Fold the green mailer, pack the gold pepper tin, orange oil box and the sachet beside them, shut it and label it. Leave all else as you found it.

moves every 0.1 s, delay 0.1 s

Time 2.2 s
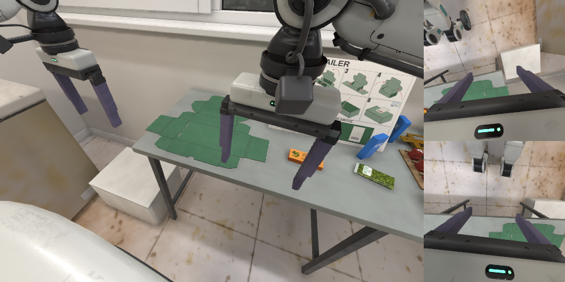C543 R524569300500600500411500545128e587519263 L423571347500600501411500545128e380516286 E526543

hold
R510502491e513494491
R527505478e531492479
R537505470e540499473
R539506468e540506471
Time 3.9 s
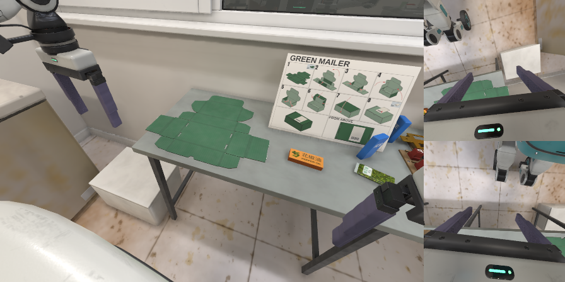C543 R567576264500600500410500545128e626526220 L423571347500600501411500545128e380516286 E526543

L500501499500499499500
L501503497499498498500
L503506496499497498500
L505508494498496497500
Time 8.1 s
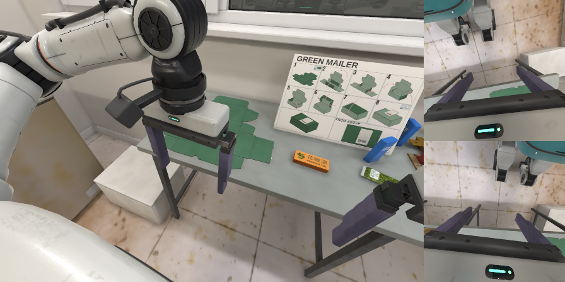C543 R567576264500600500411500545128e626525219 L491576302500600500411500545128e422528324 E526543

B500500540
B500500547
B500500554
B500500560
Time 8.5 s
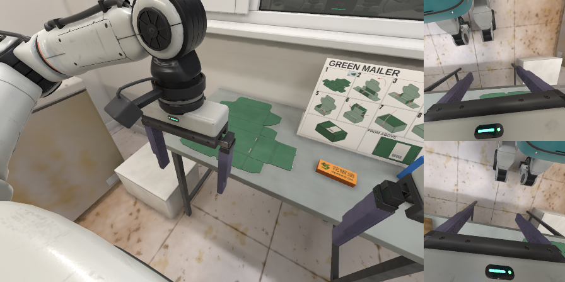C543 R567576264500600500411500545128e626525217 L491576302500600500411500545128e423528324 E526543

B500500564
B500500569
B500500573
R499500500 L499500500 B500500576
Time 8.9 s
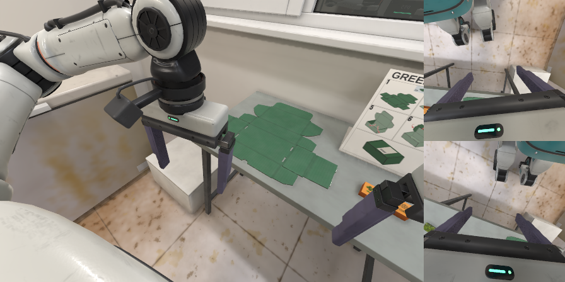C543 R567576264500600500411500545128e626525220 L491576302500600500411500545128e421528323 E526543

B500500578
B500500580
B500500581
B500500581
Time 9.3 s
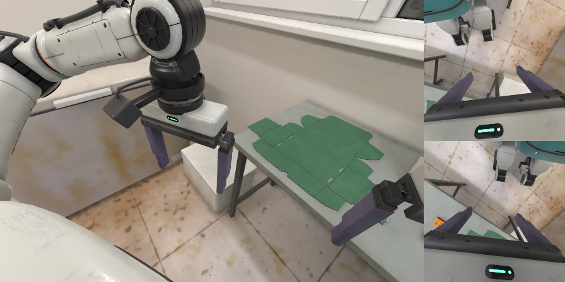C543 R567576264500600500411500545128e626525216 L491576302500600500411500545128e424528325 E526543

B500500579
B500500577
B500500575
B500500572
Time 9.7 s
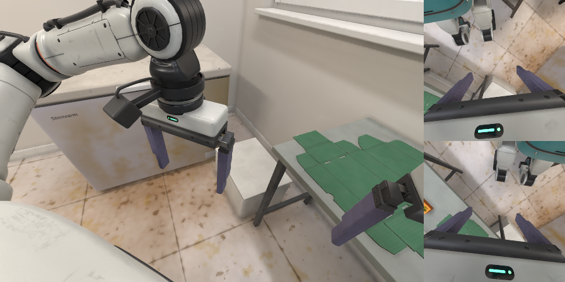C543 R567576264500600500411500545128e626525220 L491576302500600500411500545128e420528323 E526543

B500500568
B500500563
B500500557
B500500551
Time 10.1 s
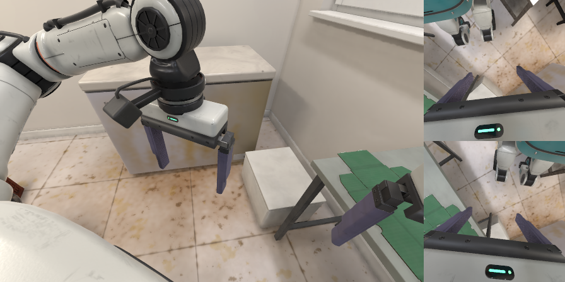C543 R567576264500600500411500545128e626525220 L491576302500600500411500545128e420528323 E526543

L501500500 B500500545
B500500538
R501500500 B500500530
B500500522
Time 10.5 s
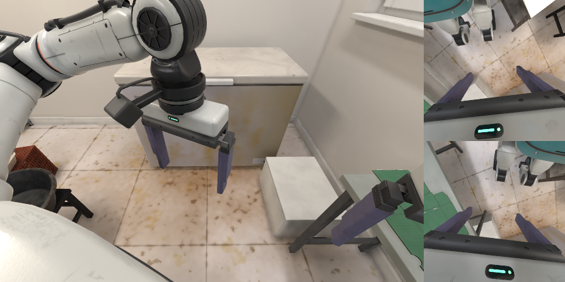C543 R567576264500600500411500545128e626525219 L491576302500600500411500545128e422528324 E526543

B500500514
R500500499 L501500500 B500500506
B507500501
B521500500
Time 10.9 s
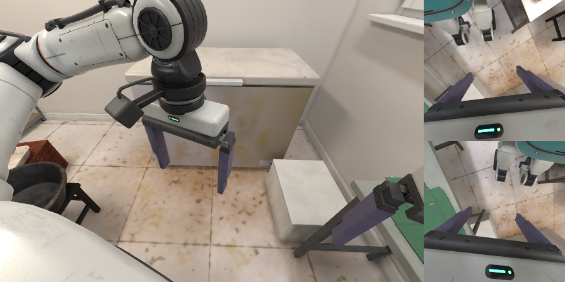C543 R567576264500600500411500545128e626525220 L491576302500600500411500545128e421528323 E526543

B536500500
B547500499
B550500499
B545500499
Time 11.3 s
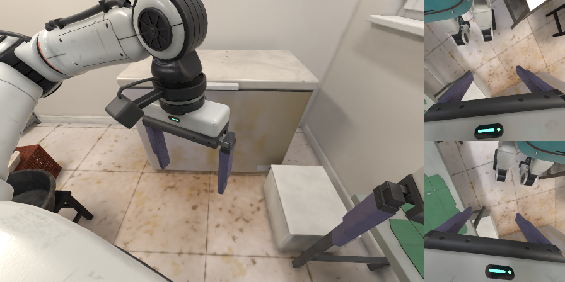C543 R567576264500600500411500545128e624525217 L491576302500600500411500545128e420528320 E526543

B534500500
B519500500
B505500498
B499500492
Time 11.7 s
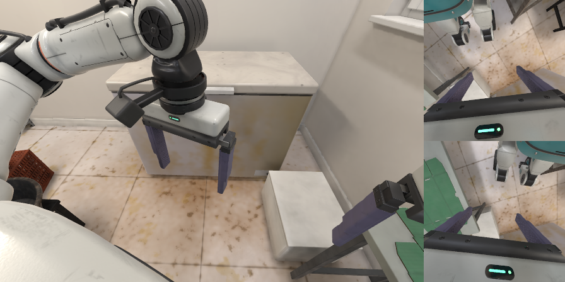C544 R567576264500600500411500545128e625525219 L491576302500600499411500545128e421528322 E526543

B500500484
B503500476
B506500468
R501500500 B507500460
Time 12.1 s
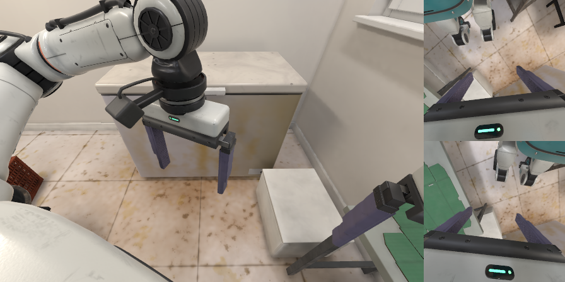C543 R567576264500600500411500545128e626525220 L491576302500600500411500545128e421528323 E526543

R501500500 B508500452
L501500500 B509499445
R500500499 B510499440
B510499435
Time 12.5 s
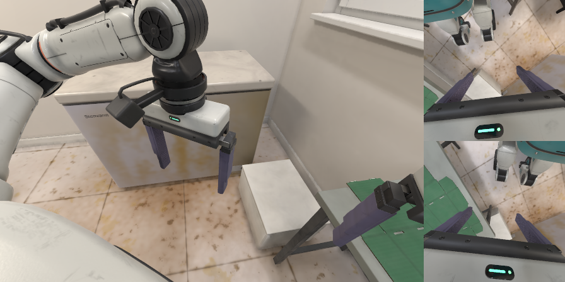C543 R567576264500600500411500545128e625525222 L491576302500600500411500545128e418528321 E526543

B511500430
B511500426
B512499424
B512499422
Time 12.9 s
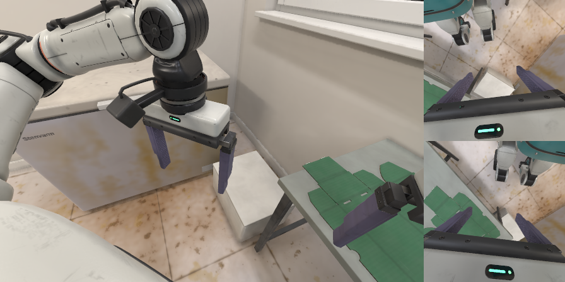C543 R567576263500600500411500545128e625525223 L491576302500600500411500545128e418528320 E526543

B512499420
B512499420
B512499420
B512499422
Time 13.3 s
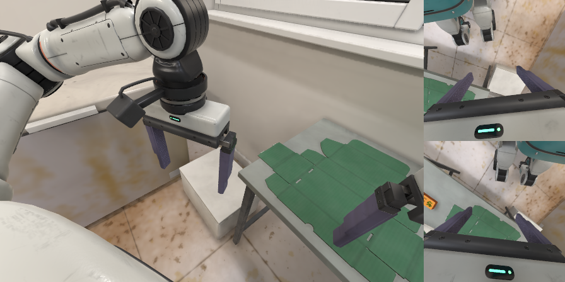C543 R567576263500600500411500545128e625525223 L491576302500600500411500545128e418528320 E526543

B512499424
B511499428
B510499432
B510500437
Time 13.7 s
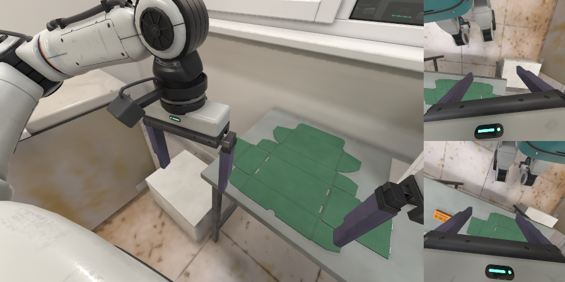C543 R567576263500600500411500545128e625525222 L491576302500600500411500545128e418528320 E526543

B509500442
B508500448
B507499455
B506500463
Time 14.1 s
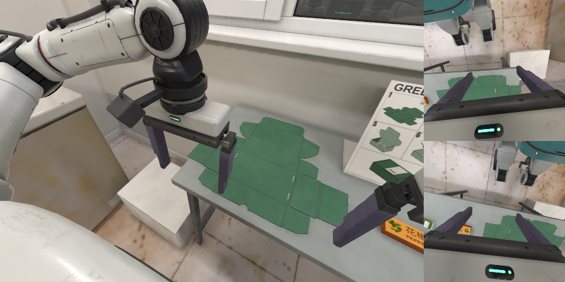C543 R567576263500600500411500545128e625525222 L491576302500600500411500545128e419528321 E526543

B504500470
L499500500 B503500478
B502500487
R500500501 L499500500
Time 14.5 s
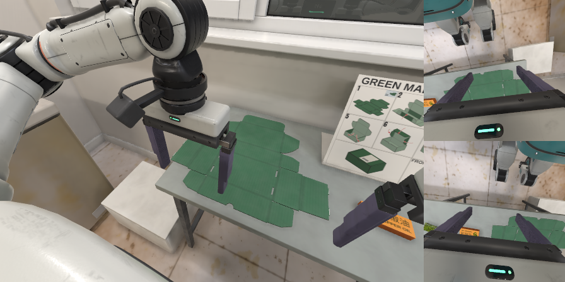C543 R567576263500600500411500545128e626525220 L491576302500600500411500545128e421528323 E526543

hold
hold
R500500500
hold
hold
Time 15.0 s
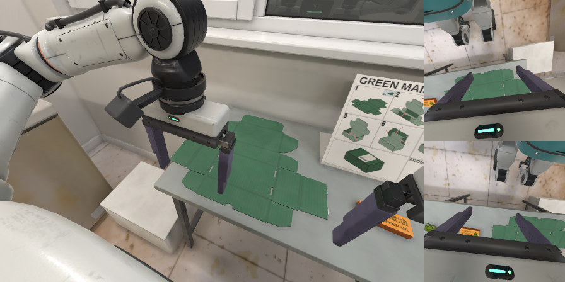C543 R567576264500600500411500545128e626525220 L491576302500600500411500545128e421528323 E526543

E492504
E472513
E451523
E443527
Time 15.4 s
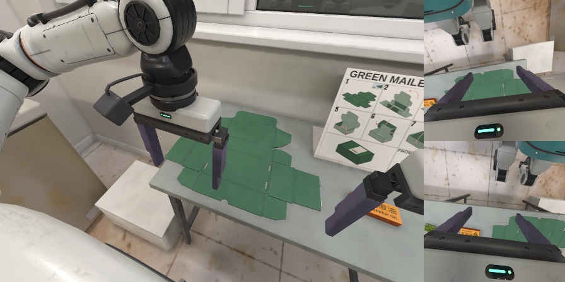C545 R564575268500600500408500539128e626524228 L486575301500600500408500539128e415527318 E523545

E456521
hold
hold
hold
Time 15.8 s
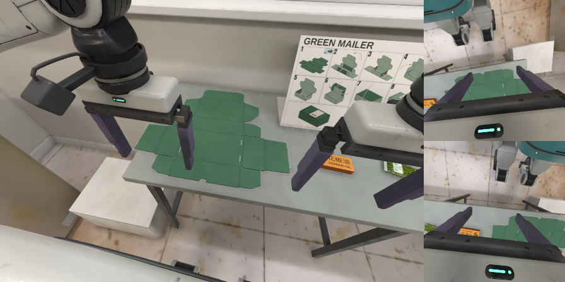C550 R556574280500600500402500522128e624523252 L473574298500600500402500522128e400525302 E512550

hold
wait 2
R500507522500500500460 L494507522500500500460
R500514545500499500460 L488514545500499500460
R499518554500499500460 L485518554500499500460
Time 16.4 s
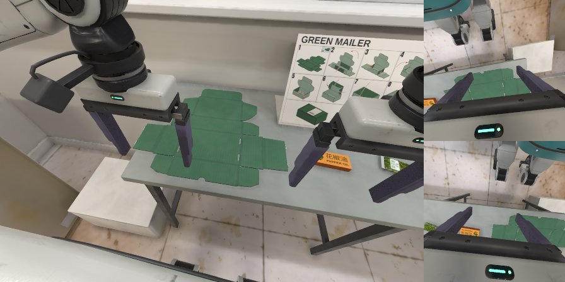C550 R556575284500600500402500521128e623524255 L472575302500600500402500521128e399527301 E512550

R500517553 L485517553
R500517552e482504521 L485517552502499500460
R500517553502499499460 L485517553502499500460
R500516554502499500460 L485517553501499500460e504505503
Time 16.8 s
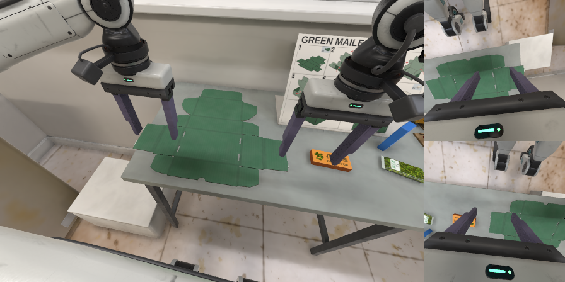C550 R556582307500600499402500520090e615527264 L465582325500600499402500520088e396532300 E512550

R500516553501499500474 L486517553501499500478e509502506
R500517553 L486517553
R500517553 L486517553502500500500
R500518553502499500500 L486518553502499500500
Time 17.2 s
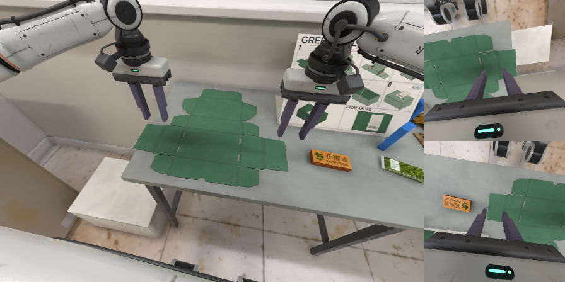C550 R556590330500600499402500519046e604530274 L459589349500600499402500519046e401534303 E512550

R500521550 L487521551
R499532538 L490532539
R499540524 L493540525
R500527512 L497527512
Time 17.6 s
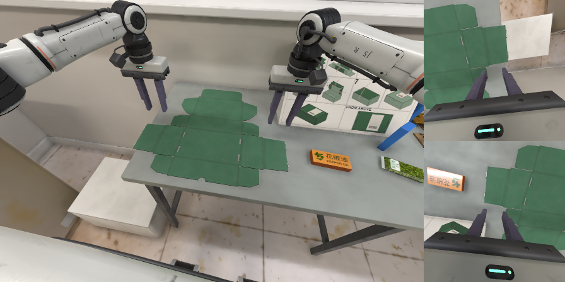C550 R556600351500600499402500518046e588535283 L453600369500600499402500518046e410538308 E512550

L500509504502500500500
R500500500
R500500500
R500501501 L500501500
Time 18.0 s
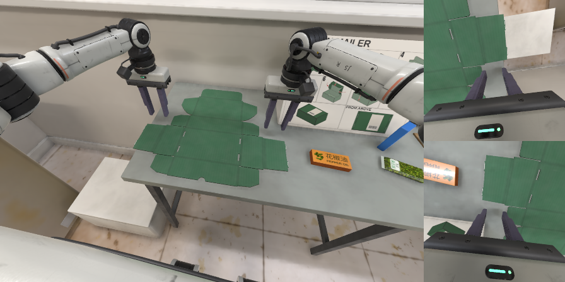C550 R556607354500600500402500518046e585538284 L452607372500600500402500518046e412541308 E512550

R500506500 L501506500
R500512500 L501512501
R501515501 L501515501
R501515501 L501515501e501502500
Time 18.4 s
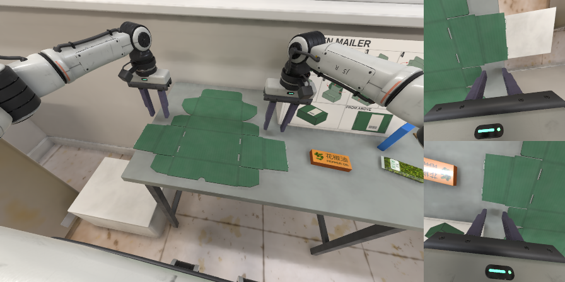C550 R556610354500600501402500518046e585539284 L453610372500600501402500518046e412543308 E512550

R500515500 L500515501
R500514500 L500513501
R500509500 L500509500
hold
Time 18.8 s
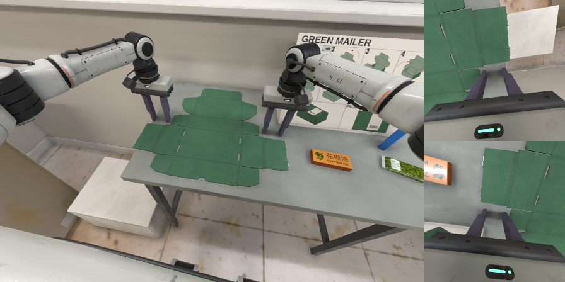C550 R556615354500600501402500518045e584542284 L453615373500600501402500518046e413543308 E512550

R500504500500500500500
hold
hold
R500501498 L500503499
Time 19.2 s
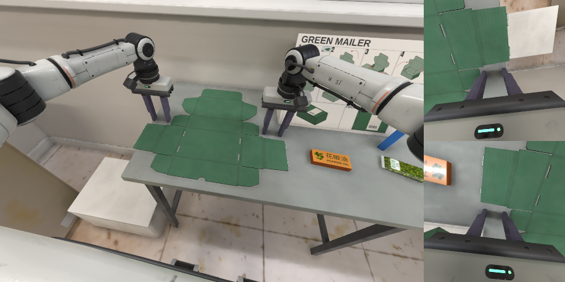C550 R556616354500600501402500518046e585542285 L453615373500600501402500518046e413544309 E512550

R499499495 L499501496
R497498487 L497501486
R496498478 L495500477
R495499475 L495500473
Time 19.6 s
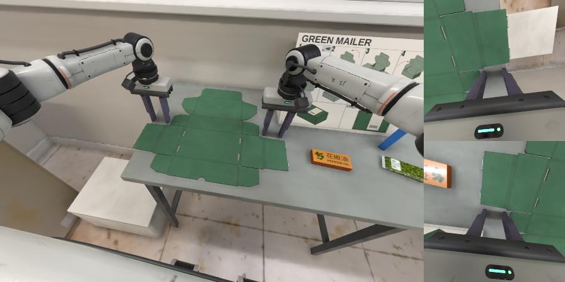C550 R555615351500600501402500518046e588542283 L452615370500600501402500518046e410544307 E512550

R495500474 L495501474
R495500474 L495500474
R496499477 L496499476
R498492488 L498492487
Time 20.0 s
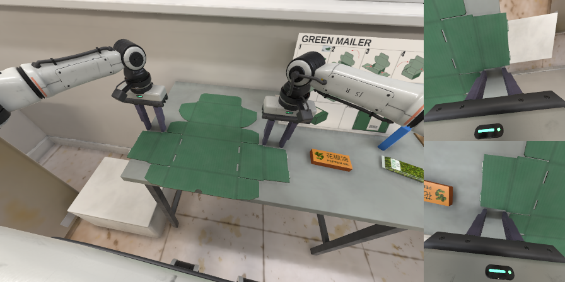C550 R553615340500600502402500518046e597542278 L450615358500600501402500518046e399544301 E512550

R497484497500502500500 L503484498499500498500
R485481489503513501500 L518483495498500491500
R472482476506525502500 L534485486496500482500e492499494
R467482471507530502500 L541486481496500478500
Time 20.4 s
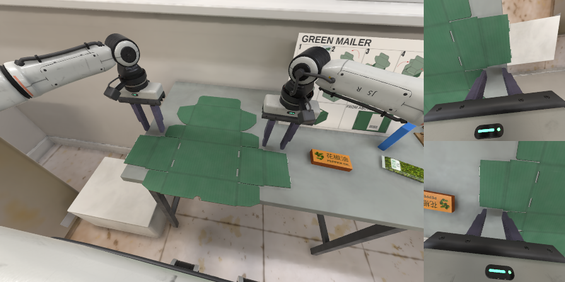C550 R548608333500600505405498532046e602539276 L455609353510600499402510518046e395543299 E512550

R466483470508532503500 L541486482496500477500
R465485470508532504500 L541486482495500477500
R464488470508531505500 L541484482495500478500
R463492471509531505500 L541484481496500478500
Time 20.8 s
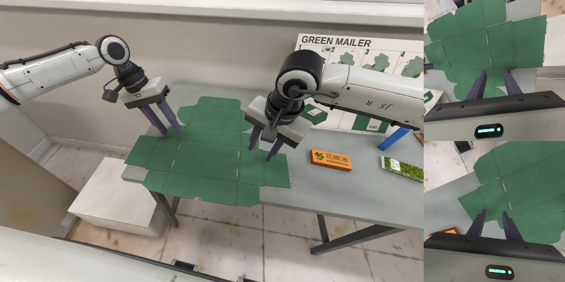C550 R533601320501598518431487571046e600537277 L473603345543590493411543516046e392547295 E512550

R463495471510530506500 L538487482496500478500
R462498471511530508500 L530503486497500482500
R461500471511530509500 L522518490498500487500e498514494
R461502472512529509500 L512515495498500493500
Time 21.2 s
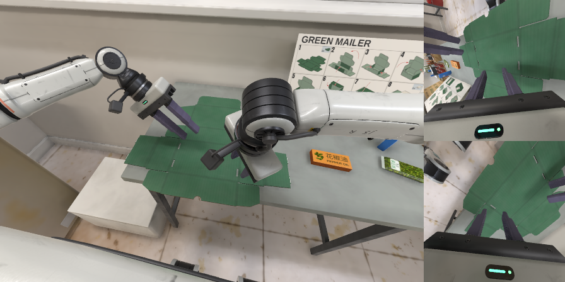C550 R516599307503594534471468590046e586538284 L488601337566574488427567513046e390553292 E512550

R462506473512528509500e443495515 L503505499
R468519477510523507500e445487512
R477528483508517505500e455501505 Le500501500
R488520491504510504500e478508502
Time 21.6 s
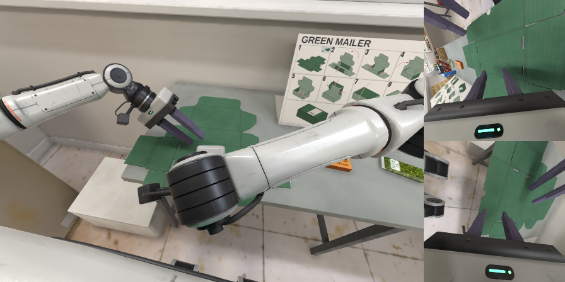C550 R502603297508588547506453588046e568536288 L490604337569571487430571512046e390554292 E512550

R497507497501503502500e494503500
Re502502500
hold
hold
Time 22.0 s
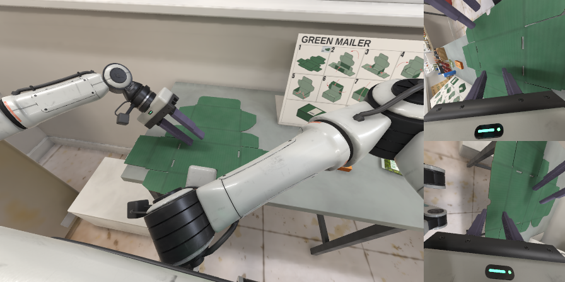C550 R499609294509586549515450585046e561538289 L490604337569571487430570512046e390554292 E512550

R499507501 L499507500
R499515502 L498513500
R499517502 L498516501500499499500
R499515502 L498514501
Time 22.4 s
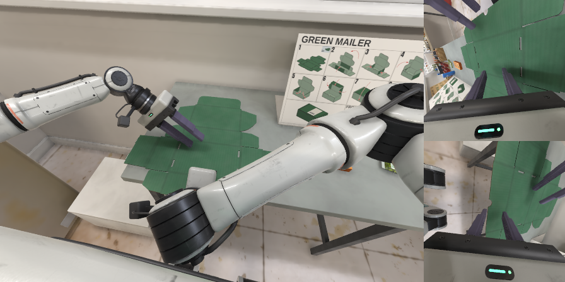C550 R499613295509587549515450585046e561541289 L490608337569571487430571512046e390556291 E512550

R499509506 L498509500
R501502511 L499507500500500501500
R501492509 L499507500
R501483505
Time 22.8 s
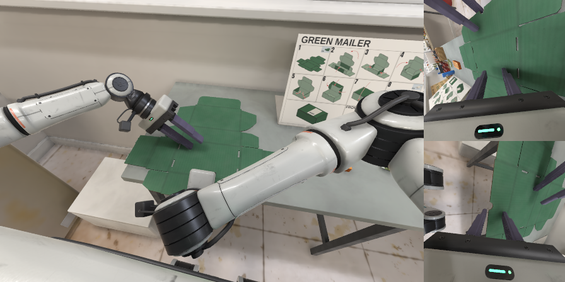C550 R499616298509587549515450585046e562542289 L490609337570570488431571512044e390556291 E512550

R501479506
R502478510
R502479514499500501500
R502481517496500501500
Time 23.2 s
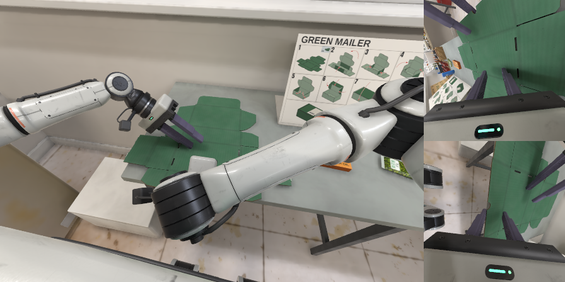C550 R499608300509587549515451586047e564537289 L490609338570570488431571512043e390556291 E512550

R502484521494500501500
R503488523491501502500
R503492523488501503500
R503495522486501503500
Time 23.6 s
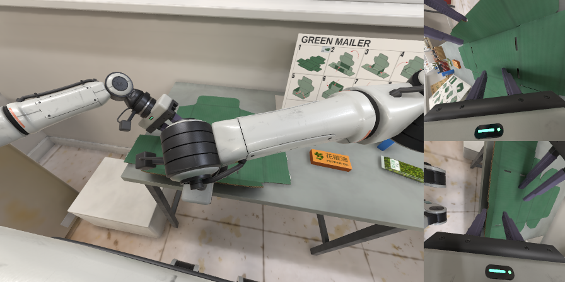C550 R500601307507592539515461591047e570534288 L490609338570570489431571513044e390556291 E512550

R504499522485500503500
R504502523484500503500
R504506522483501503500
R504510521483501503500
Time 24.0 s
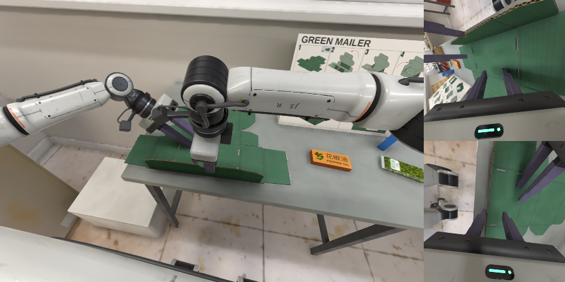C550 R502600315503599515517485597046e573535288 L490609338570570489431571513044e390556291 E512550

R504512519486500503500
R503514517489500502500
R503515514492500501500
R502515511494500501500
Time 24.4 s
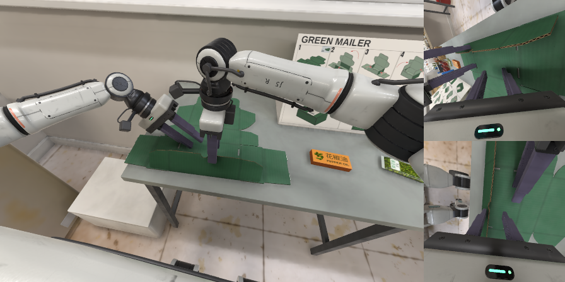C550 R503604323498600492517508598046e567540288 L490609338570570489431571513044e390556291 E512550

R502513508
R502510506
R502509505
R501506502502501499500
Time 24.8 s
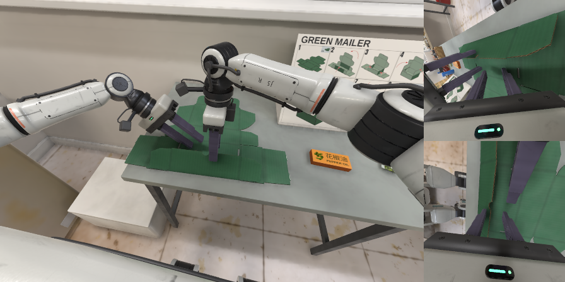C550 R503607326497599485517515597047e564542289 L490609338570570489431571513044e390556291 E512550

R499495492508501498500
R496484480515500497500
R485490464517500496500
R475504454515500497500
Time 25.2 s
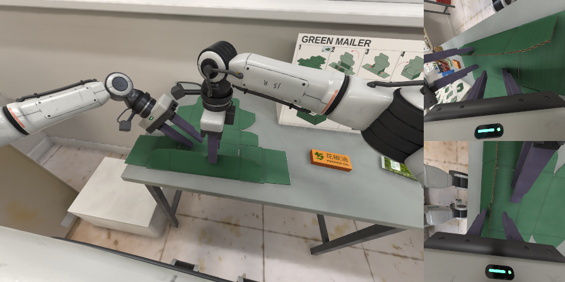C550 R503604322499600496517504598046e569539288 L490609338570570489431571513044e390556291 E512550

R480513466515500497500
R493515486516500497500
R499510497510500498500
hold
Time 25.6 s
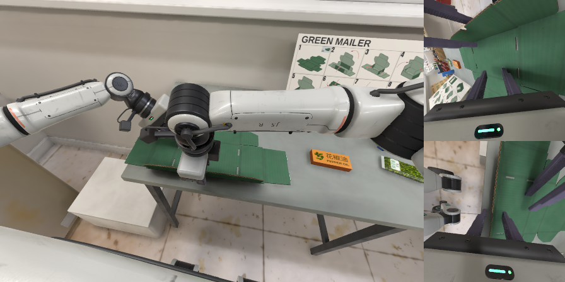C550 R496608308504598521517478596046e568538288 L490609338570570489431571513044e390556291 E512550

R500501500
hold
R500501500500500500460 L498505497498500501526
R500501501506499499460 L493488500
R501501502512498498460 L487469505499500500500
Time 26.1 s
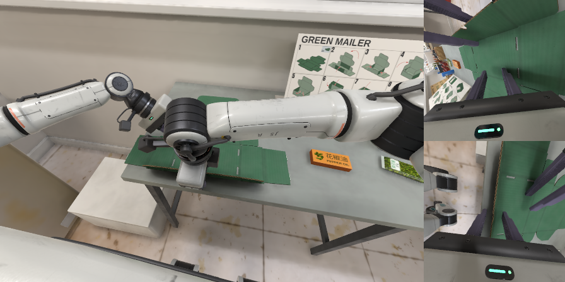C550 R495609308505597524517475595046e567538288 L489609338570570489431571513044e390556291 E512550

R501500501510498499500 L477466516499500497500
R500500501504499500473 L466478525499500494500
L461488530499500492500e498497499
L460493530498499492500e503500503
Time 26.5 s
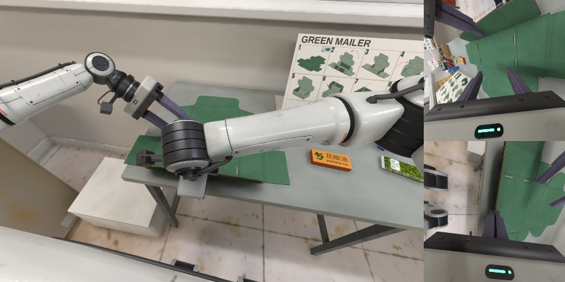C550 R496609309505593536514463592003e566536289 L479597344573567488434574511070e387553290 E512550

L460494531499499492500e508502507
R500499500 L461497530499499492500e513502512
R500489500497500500500 L472509524499499494500
R501477501493500501500 L486523517499500496500
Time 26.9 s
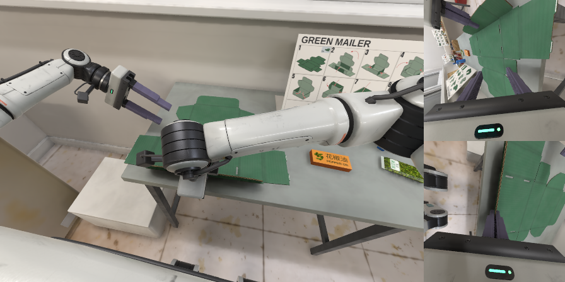C550 R496609309505593536514463592003e566536288 L461595358581557487444582509070e391553292 E512550

R501472502492501501500 L496520509500500498500
R501471502492501501500 L500509503
R500471502493500501500
R500473502493500501500 L501501500
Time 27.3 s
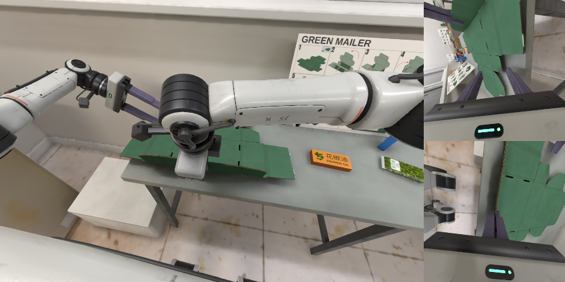C550 R496598309504597525515474595003e568532288 L458601362584553487448585508070e397557296 E512550

R500483501 L512503498
R500494500499500500500 L525505496
L530505495
L531505495
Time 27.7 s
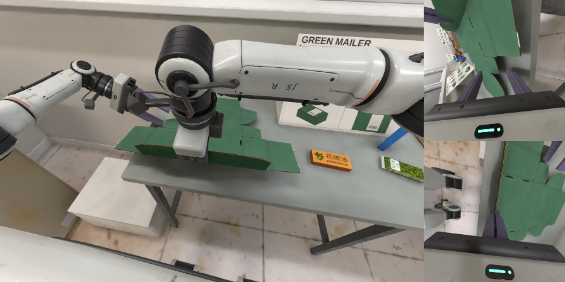C550 R496590310503598519515481597003e569529288 L463603361584553487447585508070e397558296 E512550

L531504496
R500501500 L531504496
R500511500501500500500 L531503495e505502503
R499523500503499500500 L531503495e506501504
